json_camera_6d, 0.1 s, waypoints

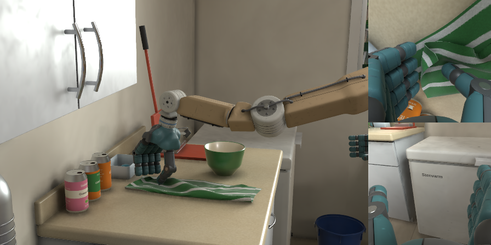R 823 135 2326, -99 12 4, 2 -22 98, 156, tips 0 -96 181, 43 93 184, 14 93 184, -14 93 184, -43 93 184. L -102 174 1724, -25 92 29, 64 38 -66, 43, tips 0 36 180, 43 -33 183, 14 -33 183, -14 -33 183, -43 -33 183. Camera 1521, 0 -97 -23
{"right": {"position": [0.823, 0.135, 2.326], "rotation": [-0.127, -0.969, -0.211, 0.018, -0.215, 0.976], "gripper": 0.156, "thumb": [0.000, -0.096, 0.181], "index": [0.043, 0.093, 0.184], "middle": [0.014, 0.093, 0.184], "ring": [-0.014, 0.093, 0.184], "little": [-0.043, 0.093, 0.184]}, "left": {"position": [-0.102, 0.174, 1.724], "rotation": [0.724, -0.022, 0.690, 0.644, 0.382, -0.663], "gripper": 0.043, "thumb": [0.000, 0.036, 0.180], "index": [0.043, -0.033, 0.183], "middle": [0.014, -0.033, 0.183], "ring": [-0.014, -0.033, 0.183], "little": [-0.043, -0.033, 0.183]}}

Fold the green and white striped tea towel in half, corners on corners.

{"right": {"position": [0.823, 0.136, 2.326], "rotation": [-0.125, -0.969, -0.212, 0.019, -0.216, 0.976], "gripper": 0.156, "thumb": [0.000, -0.096, 0.181], "index": [0.043, 0.093, 0.184], "middle": [0.014, 0.093, 0.184], "ring": [-0.014, 0.093, 0.184], "little": [-0.043, 0.093, 0.184]}, "left": {"position": [-0.104, 0.172, 1.734], "rotation": [0.727, -0.020, 0.686, 0.639, 0.383, -0.667], "gripper": 0.044, "thumb": [0.000, 0.036, 0.180], "index": [0.043, -0.033, 0.183], "middle": [0.014, -0.033, 0.183], "ring": [-0.014, -0.033, 0.183], "little": [-0.043, -0.033, 0.183]}}
